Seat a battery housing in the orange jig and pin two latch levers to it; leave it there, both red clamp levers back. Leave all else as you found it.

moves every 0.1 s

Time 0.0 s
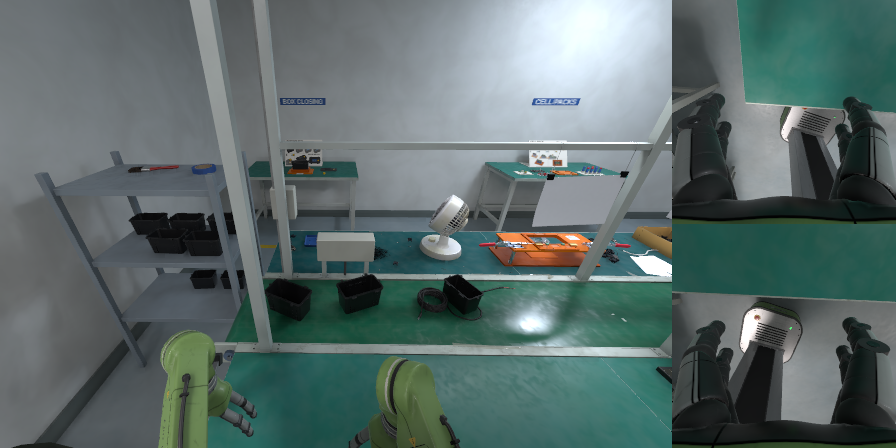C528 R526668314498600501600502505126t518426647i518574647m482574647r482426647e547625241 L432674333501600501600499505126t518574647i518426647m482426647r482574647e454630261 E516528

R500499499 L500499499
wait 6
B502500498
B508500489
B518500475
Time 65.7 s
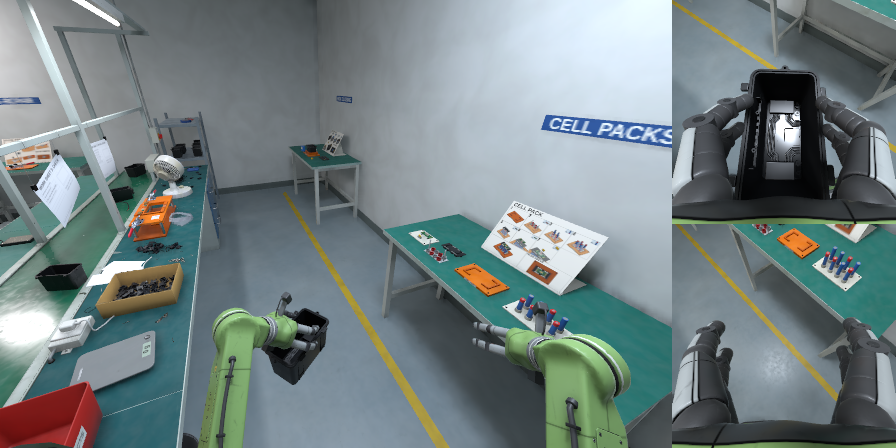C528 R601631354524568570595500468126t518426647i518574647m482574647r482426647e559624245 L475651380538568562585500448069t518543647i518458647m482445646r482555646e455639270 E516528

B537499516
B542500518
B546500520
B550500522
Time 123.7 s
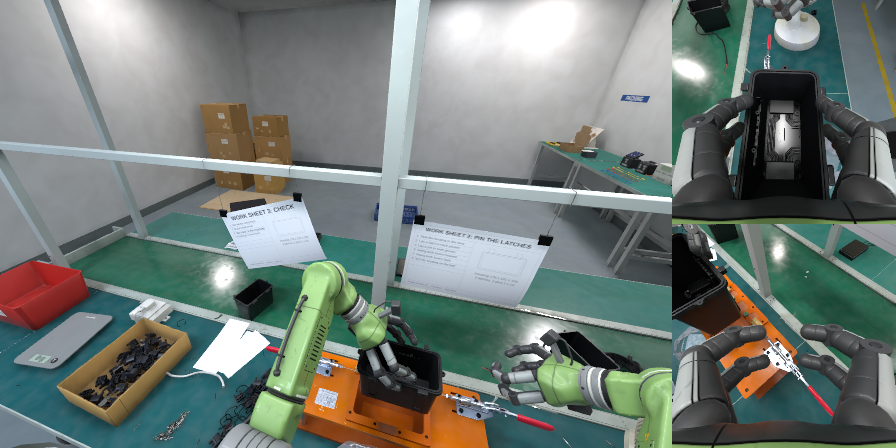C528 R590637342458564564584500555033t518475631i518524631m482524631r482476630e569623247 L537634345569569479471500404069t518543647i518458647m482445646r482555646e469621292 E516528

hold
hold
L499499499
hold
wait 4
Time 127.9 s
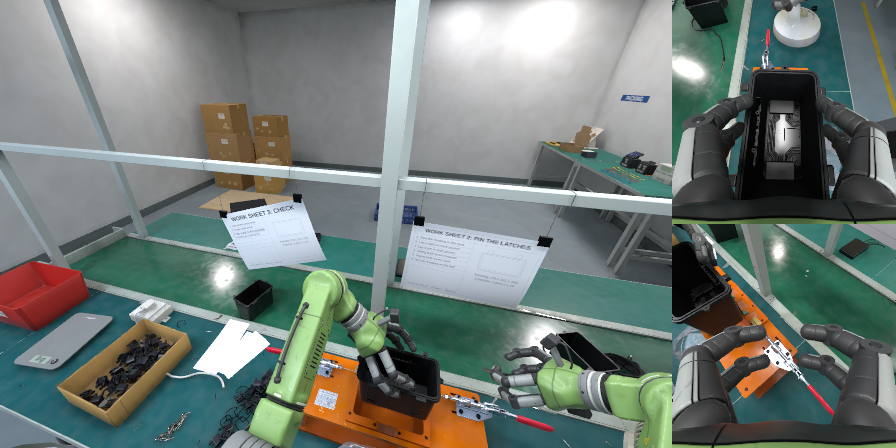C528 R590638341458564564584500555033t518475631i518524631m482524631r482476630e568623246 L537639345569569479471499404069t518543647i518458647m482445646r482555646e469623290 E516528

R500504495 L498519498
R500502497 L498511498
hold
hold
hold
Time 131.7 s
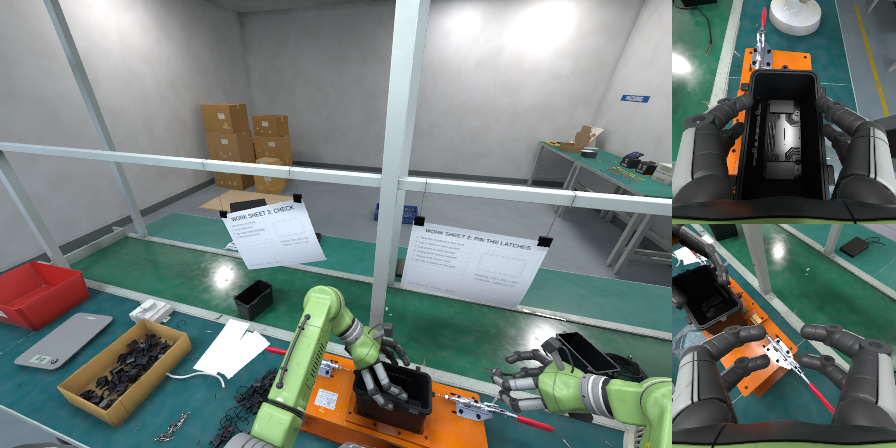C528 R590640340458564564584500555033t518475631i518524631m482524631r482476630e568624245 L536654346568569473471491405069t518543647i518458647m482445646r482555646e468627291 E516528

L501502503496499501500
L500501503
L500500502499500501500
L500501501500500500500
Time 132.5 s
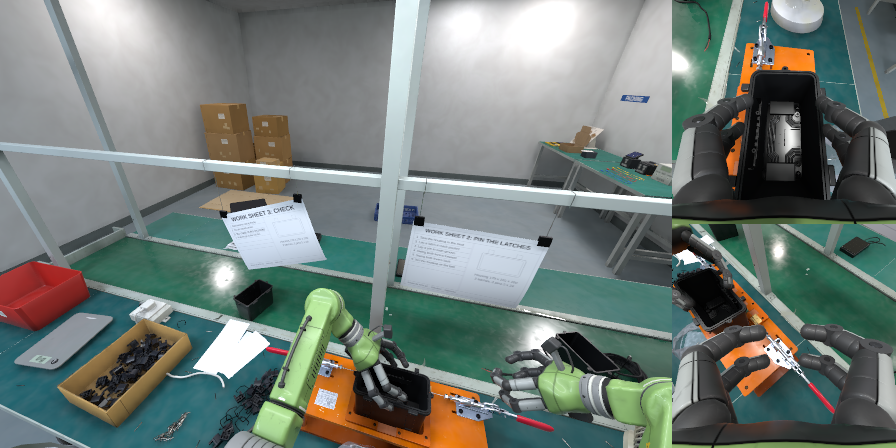C528 R590640340458564564584500555033t518475631i518524631m482524631r482476630e568624246 L536658347568568474472491404069t518543647i518458647m482445646r482555646e469628292 E516528

L498506496504501499500
L498509495505501499500
L498511494505500498500
L498514495504500499500
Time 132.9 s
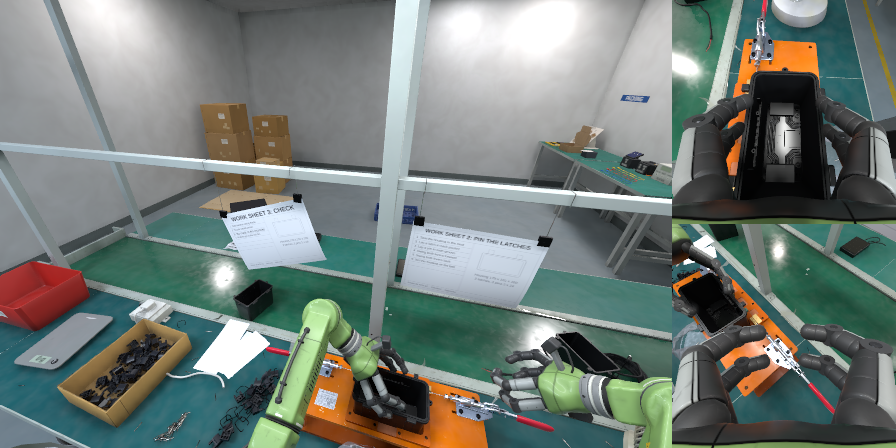C528 R590640340458564564584500555033t518475631i518524631m482524631r482476630e568624246 L535662346569569478472498404069t518543647i518458647m482445646r482555646e467631288 E516528

L499517496503500499500
L499520498
L499520499
L499516499
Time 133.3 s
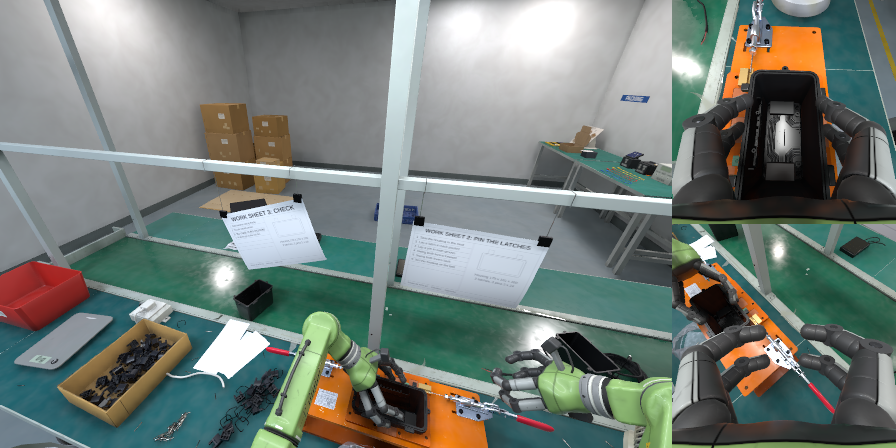C528 R590640340458564564584500555033t518475631i518524631m482524631r482476630e568624246 L535671345570569479472499404069t518543647i518458647m482445646r482555646e466635286 E516528

L499510499
L499504499
hold
hold
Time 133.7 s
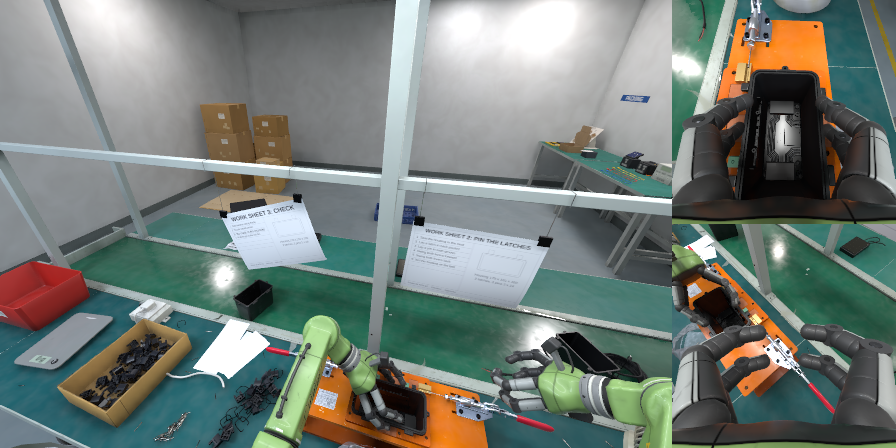C528 R590640340458564564584500555033t518475631i518524631m482524631r482476630e568624246 L535673345570569479472499404069t518543647i518458647m482445646r482555646e466636285 E516528

hold
hold
hold
Lt500502500i500498500m500510501r500489501
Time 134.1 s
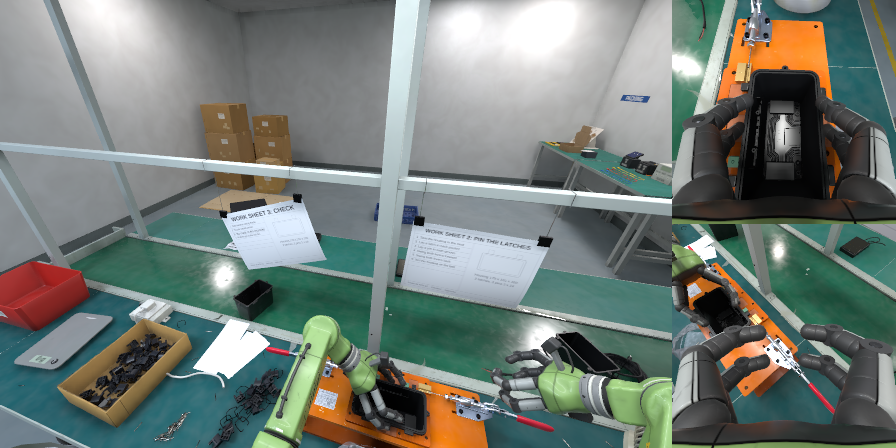C528 R590640340458564564584500555033t518475631i518524631m482524631r482476630e568624246 L535673345570569479472499404069t518543647i518458647m482445646r482555646e466636285 E516528

Lt500510502i500490502m500503503r500497503
Lt500520502i500479502m500492503r500508503
Lt500524500i500474500m500485501r500515501
Lt500519498i500479498m500484499r500515499
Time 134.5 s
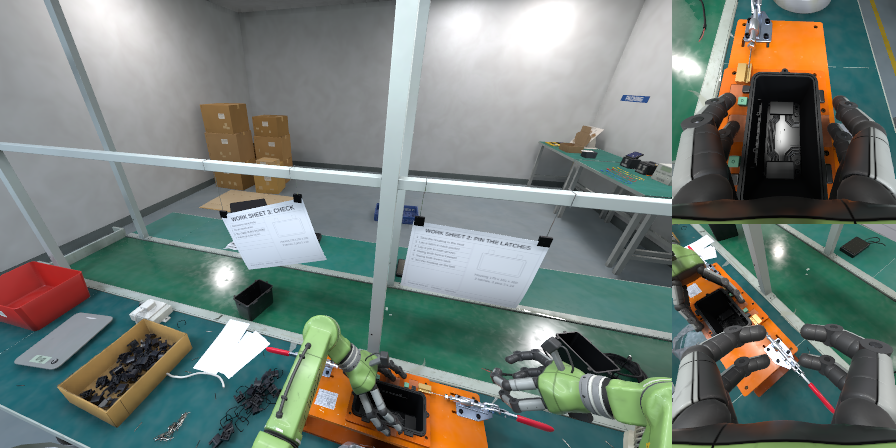C528 R590640340458564564584500555033t518475631i518524631m482524631r482476630e568624246 L535673345570569479472500404117t518566648i518433649m482432648r482568648e466636285 E516528

Lt500511498m500490498
Lt500506499r500504499
Lt500502499i500499499
hold
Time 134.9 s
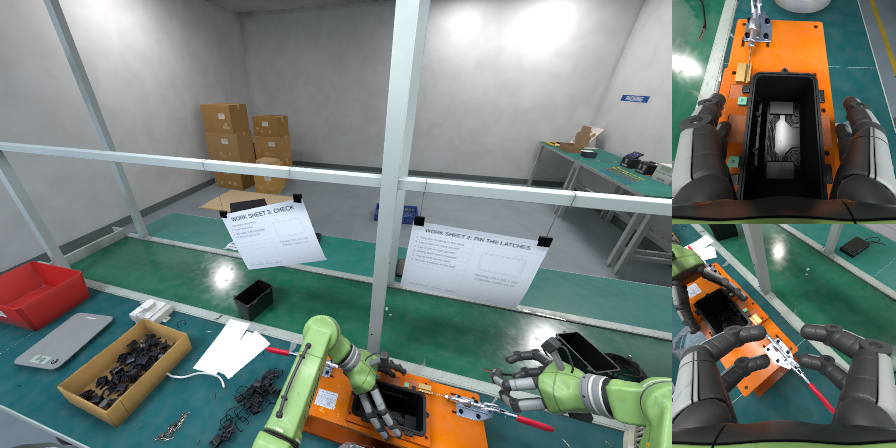C528 R590640340458564564584500555033t518475631i518524631m482524631r482476630e568624246 L535673345570569479472499404126t518574647i518427647m482426647r482574647e466636285 E516528

E491506
E468522
E436543
E410562
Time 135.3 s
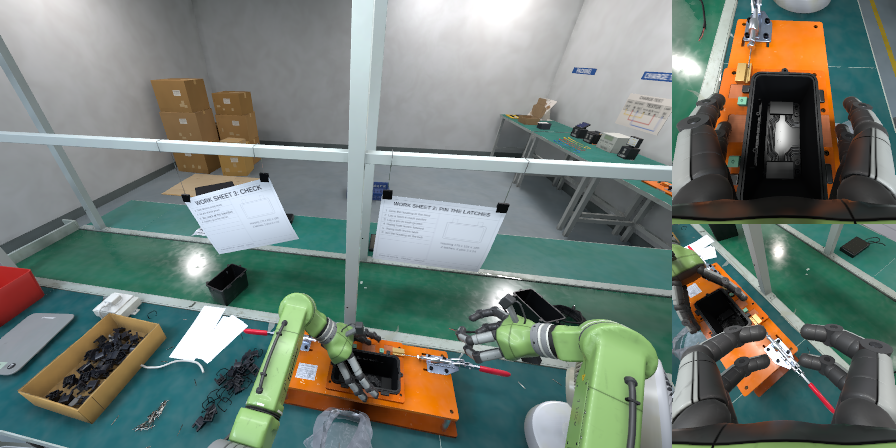C533 R577638350451564559577500564033t518475631i518524631m482524631r482476630e566622253 L522671349572569487483499402126t518574646i518426647m482426647r482574647e460634282 E510532

E400568
E411560
E441540
hold
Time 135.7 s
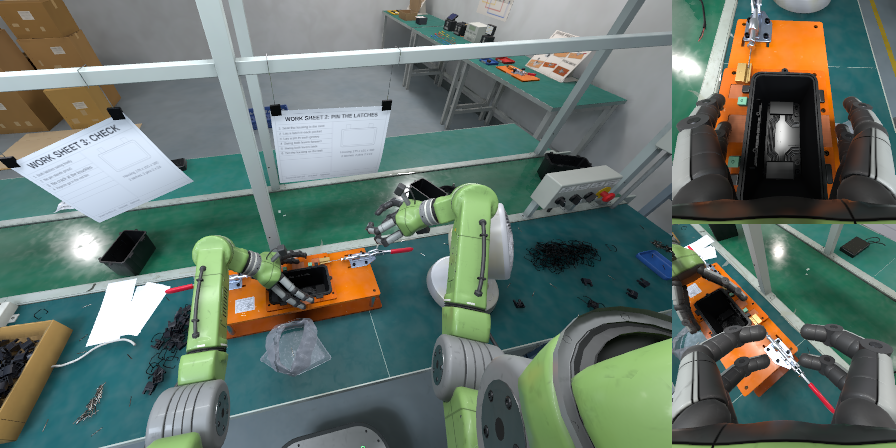C548 R524633373432564535546500589033t518475631i518524631m482524631r482476630e551617280 L474666350571569516522499402126t518574646i518426646m482426647r482574647e443629265 E487548

hold
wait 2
L500500499
hold
L499498499t500496500i500503500m500502500r500498500
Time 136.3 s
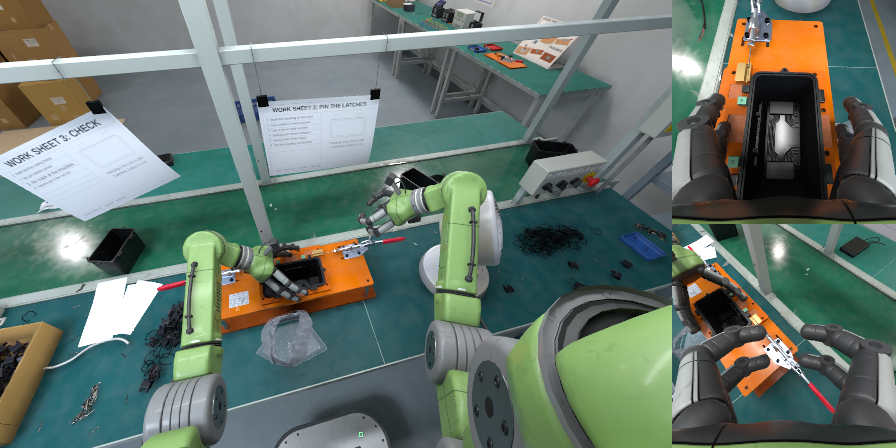C549 R521632374431564534544500590033t518475631i518524631m482524631r482476630e550617281 L471666350571569517524499403126t518574646i518426646m482426647r482574647e442629263 E486549

R499501496498501497500 L497486499t500491500i500508500m500508500r500492500
R499503493496503494500 L494473498500501500500t500487500i500512500m500512500r500489500
R499505490494504492500 L492472498502506503500t500489500i500511500m500511500r500489500
R498506488493505490500 L491478498504512506500t500493500i500511499m500511499r500490499
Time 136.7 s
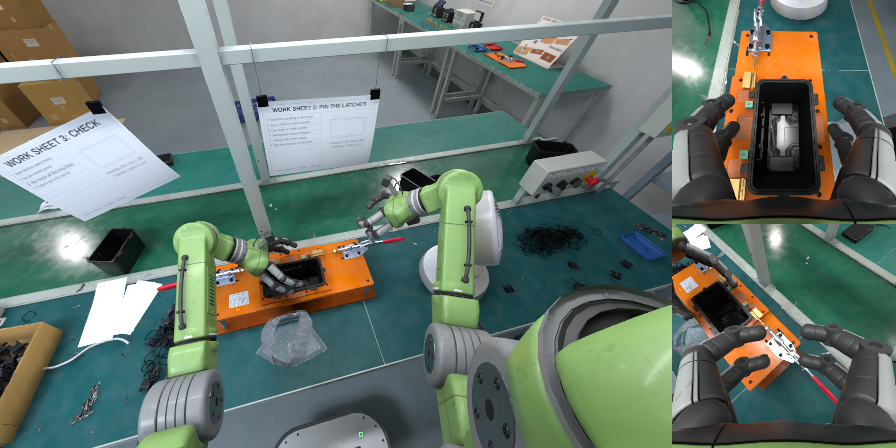C549 R521634372437571533547502588033t518475631i518524631m482524631r482476630e549616280 L469657350570570516521501402106t518561647i518439647m482438647r482562647e441625265 E486549

R497507488492505488500 L493485500506520510500t500495500i500511500m500511500r500490500
R498508487491505488500 L496491501508526513500t500496500i500512500m500512500r500489500
R498509487490506488500 L497494501509529515500t500495500i500513497m500512498r500488500
R498509487491506487500 L498494500509529515500t500493500i500512493m500512494r500489496
